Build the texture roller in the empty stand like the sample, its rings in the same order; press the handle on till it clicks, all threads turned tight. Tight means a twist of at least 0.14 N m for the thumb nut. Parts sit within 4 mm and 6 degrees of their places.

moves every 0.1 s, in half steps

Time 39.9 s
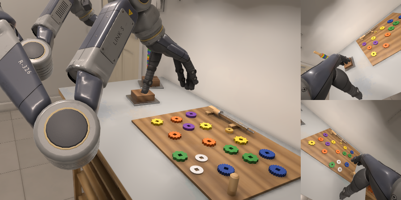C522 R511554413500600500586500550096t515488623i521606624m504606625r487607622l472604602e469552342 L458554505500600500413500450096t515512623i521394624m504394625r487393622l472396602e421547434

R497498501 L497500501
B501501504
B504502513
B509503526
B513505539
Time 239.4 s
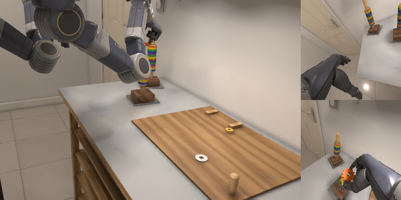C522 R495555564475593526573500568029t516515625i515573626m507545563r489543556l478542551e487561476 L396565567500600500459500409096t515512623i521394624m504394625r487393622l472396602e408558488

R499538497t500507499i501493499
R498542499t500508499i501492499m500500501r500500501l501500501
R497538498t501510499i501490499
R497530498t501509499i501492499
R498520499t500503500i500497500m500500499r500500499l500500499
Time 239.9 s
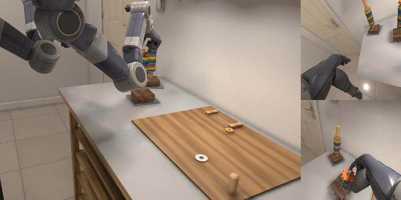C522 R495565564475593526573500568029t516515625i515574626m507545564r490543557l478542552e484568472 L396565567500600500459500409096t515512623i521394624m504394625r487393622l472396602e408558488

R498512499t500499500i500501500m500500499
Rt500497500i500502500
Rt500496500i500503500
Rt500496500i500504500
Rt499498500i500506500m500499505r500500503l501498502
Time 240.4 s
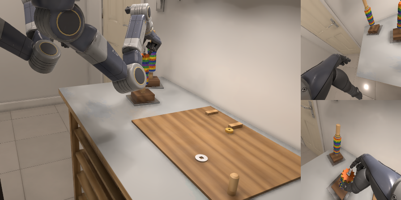C522 R496566564475593526573500568036t516510625i515578626m507545563r490543556l478542551e484569472 L396565567500600500459500409096t515512623i521394624m504394625r487393622l472396602e408558488

Rt499501500m500498507r500499504l501498505
Ri500502499m500498507r500498507l500499504
Rm500500506r500500504l500499506
Rm500501504r500500503
Rm500501503r500500502l501500501
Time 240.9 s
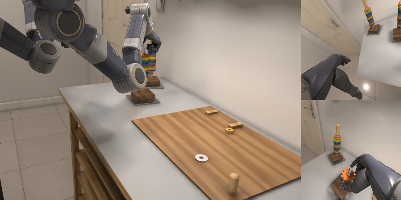C522 R496566564475593526573500568036t515512625i515581625m507543573r490541563l478539558e484569472 L396565567500600500459500409096t515512623i521394624m504394625r487393622l472396602e408558488

Rt500497500i500504501r500499501
Rt500490501i500512501r500499501
Rt500482500i500519500r500499501
Rt500481498i500518497r500500502l500500502
Rt500487498
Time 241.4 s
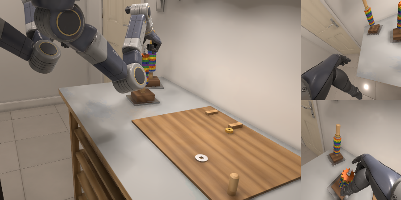C522 R496566564475593526573500568066t515492624i515602624m507543574r490540565l478539558e484569472 L396565567500600500459500409096t515512623i521394624m504394625r487393622l472396602e408558488

Rr500500501
hold
hold
hold
R512496484t500512501i500485501
R528492465t500516500i500481496
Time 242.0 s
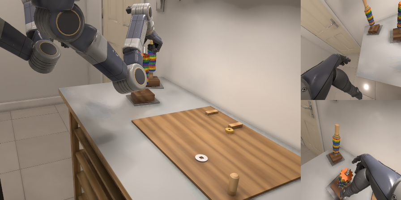C522 R498566562475593527573500568059t515495624i515595624m507543574r490540566l478539559e484569471 L396565567500600500459500409096t515512623i521394624m504394625r487393622l472396602e408558488

R543494444500502500500t500514498i500483492
R550498428500504500500t500510492i501488485e513514454
R549510415502506501500t501511485i501496493e506526443
R540524410502508501500t501509487i501498495
R532534407499510502500t500502501i501496497
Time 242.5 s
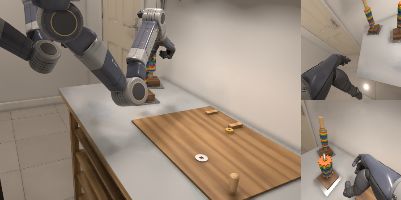C522 R510568542476593529576500565033t516514611i516580611m507543574r490540566l478539559e485576457 L396565567500600500459500409096t515512623i521394624m504394625r487393622l472396602e408558488

R529538408499512502500t499499501i500499497
R527542409500512500500t499501498i499500500
R527540409500512500500t500506495i500498501m500500499r500500498l501500499
R528540407500512500500t500508496i500493500m500500497r500500497l501500497
R528540407500512500500t500499498i500501499m500500501r500500501l500500501
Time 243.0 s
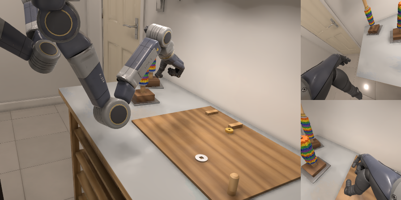C522 R519581514479592532584500554024t516519609i516574609m507544572r490540564l479539557e473587442 L396565567500600500459500409096t515512623i521394624m504394625r487393622l472396602e408558488

R529540408500512500500t500498500i500500499m500500501r500500501l500500501
R528540410500512500500t500496499i499504499m500500502r500500502l500500502
R527540409500512500500
R528540407500512500500i500502500
R528540407500512500500
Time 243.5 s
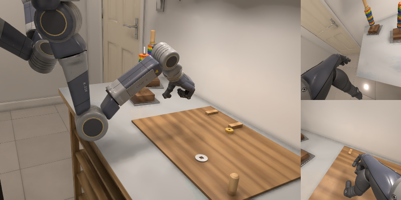C522 R528592489483592535590500544031t516515607i516578608m507543574r490540566l479539559e458593434 L396565567500600500459500409096t515512623i521394624m504394625r487393622l472396602e408558488

R527540409499512502500
R528540410500512500500
R529540408500512500500
R528540407500512500500
R528540407500512500500
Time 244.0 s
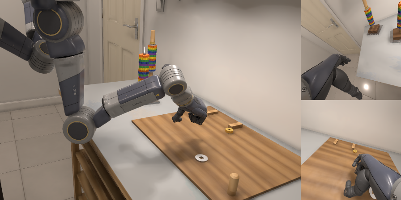C522 R535603465486592537594500534031t516515607i516578608m507543574r490540566l479539559e451594433 L396565567500600500459500409096t515512623i521394624m504394625r487393622l472396602e408558488

R528540410500512500500
R526538413500512500500
R523532423500510500500e507496485
R519526432500510500500
R513522447500508500500
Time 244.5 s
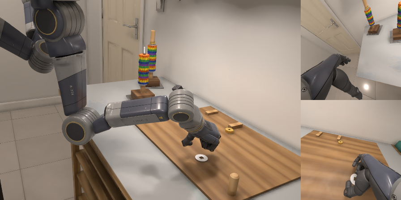C522 R543613443490591539597501524031t516515607i516578608m507543574r490540566l479539559e453593430 L396565567500600500459500409096t515512623i521394624m504394625r487393622l472396602e408557488

R511516462
R508508475500504500500
R502504485
R500502493
hold
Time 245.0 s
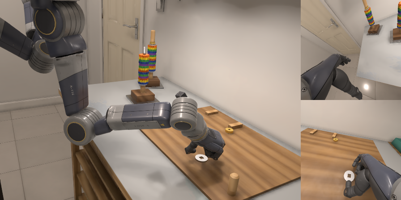C522 R545616437491591540598501521031t516515607i516578608m507543574r490540566l479539559e454593429 L396565567500600500459500409096t515512623i521394624m504394625r487393622l472396602e408558488

hold
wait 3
R497510501501500498500
R499522502
R499528502
R499526502
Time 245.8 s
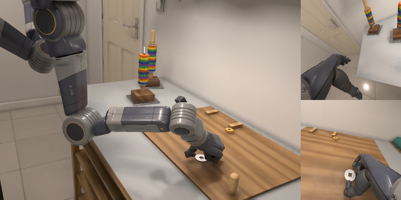C522 R545620437491591540598500521031t516515607i516578608m507543574r490540566l479539559e453593429 L396565567500600500459500409096t515512623i521394624m504394625r487393622l472396602e408558488

R498518499t500503500i500497499m500500499r500500499l500500499
R498510499t500500501i499500500m499500500r500501500l501500500
R498506499t500502500i500498500m500500499r500500499
R498506499498500499500t500501500i500501500m500500501r500500501l500500501
Ri500500499
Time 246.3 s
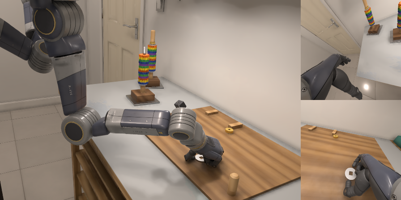C522 R545623437491591540598500521029t517516607i516577608m506543574r490540566l479539559e453593430 L396565567500600500459500409096t515512623i521394624m504394625r487393622l472396602e408557488

Rt500506499i501495499
hold
Ri500495501r500500499
Ri500496501
Rt499504500i500495500
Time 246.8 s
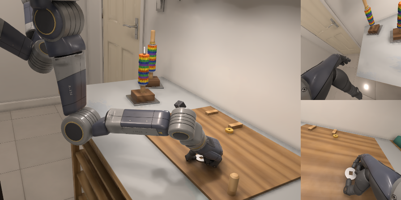C522 R545623437492592539598500521022t517520606i517571607m506543575r490540566l478539560e453593430 L396565567500600500459500409096t515512623i521394624m504394625r487393622l472396602e408558488

R497502501i501495500
Rt499500500i500499500m500500499
Rt499502500i500498499m500500498r500500499l501500498
Rm500500497r500500497
R497494501t500504499i501496499m500500497l501500497
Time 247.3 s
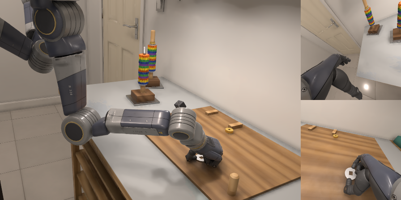C522 R545623437492592539598500521021t517521606i517570607m506544573r490540565l479539558e453593430 L396565567500600500459500409096t515512623i521394624m504394625r487393622l472396602e408558488

R497484501i501495499m500500497r500500497
R497466501t500504499m500500497r500500497l500500498
R496450502t500502499i500496499m500500497r500500497l500500498
R492430514m500500497r500501498
R484418530l500501499
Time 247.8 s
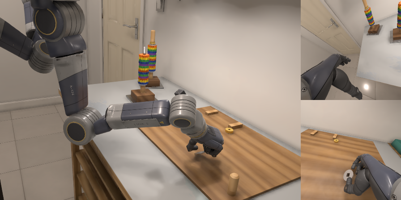C522 R545612439492592539598500521017t517524606i517567607m506544568r490540560l479539555e454593429 L396565567500600500459500409096t515512623i521394624m504394625r487393622l472396602e408557488

R476426556t500502500i500497500
R468440577t500503501i500498501m500500507r500499506l500499505
R469458568502500501500t500504501i500496501r500499506
R483480532t501504500i501496500
Rt501504500i501495500
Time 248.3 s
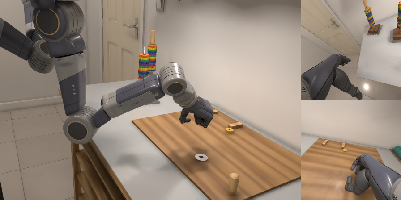C522 R538599454492591540598500521010t517528606i518562608m506543574r490540566l479539560e453594431 L396565567500600500459500409096t515512623i521394624m504394625r487393622l472396602e408558488

Rt500504500i500495500
R498498499500500500500t500503500i500495500
Rt500503500i501495500
Rt500503500i501495500
Rt500504500i501495500
